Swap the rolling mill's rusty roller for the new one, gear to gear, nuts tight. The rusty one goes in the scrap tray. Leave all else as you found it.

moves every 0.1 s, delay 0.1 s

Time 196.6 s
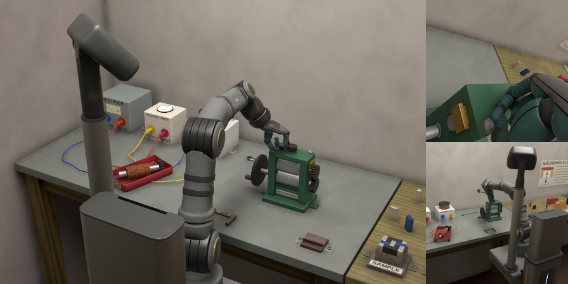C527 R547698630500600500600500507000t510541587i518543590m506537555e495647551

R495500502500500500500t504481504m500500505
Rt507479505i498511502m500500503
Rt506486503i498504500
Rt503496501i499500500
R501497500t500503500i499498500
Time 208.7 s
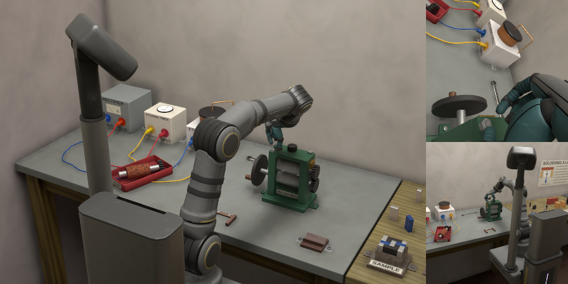C527 R545695631499600500466500594012t515523591i514557591m506537562e504648551

R500502500500477500500
R501504500500479500500
R501506500500482500500
R501507500500489500500
R500508500500494500500
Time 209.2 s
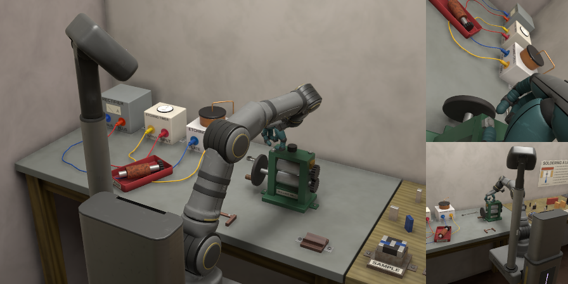C527 R545696631500600500439500579012t515523591i514557591m506537562e509652556

R500506500
hold
hold
Rt500501500i501497500
Rt500504500i501495500
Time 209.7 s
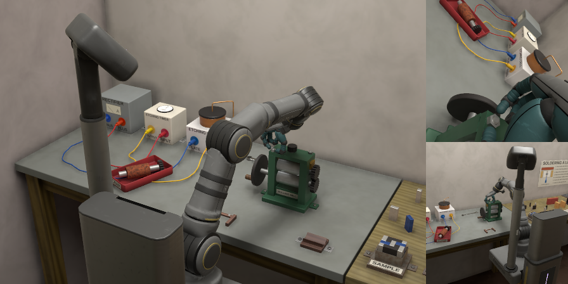C527 R545699631500600500435500576012t515523591i514557591m506537562e510652557

hold
Rt500503500i500495500
Rt500502500i500495500
Rt500502500i500495500
Rt500498500i500499500
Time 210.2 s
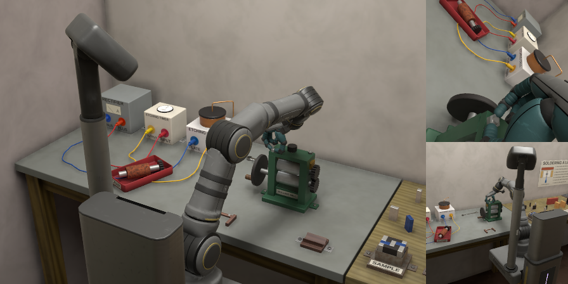C527 R545698631500600500435500576004t515527591i515549592m506537562e510652557

Rt501507496i502492495m500500499
Rt502516490i504485489m500500497
Rt503521486i505480484
Rm500500497
Rt503522486i505478484m500500497
hold
Rm500500497
hold
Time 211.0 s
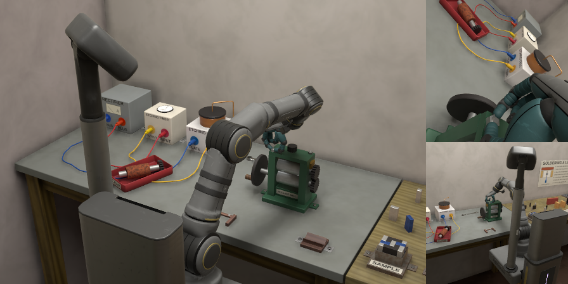C527 R545698631500600500435500576002t515528591i515549592m506537557e510652557

hold
Ri505478482m500500498
hold
hold
Rm500501499
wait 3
R501500500500502500500
R501501500500506500500
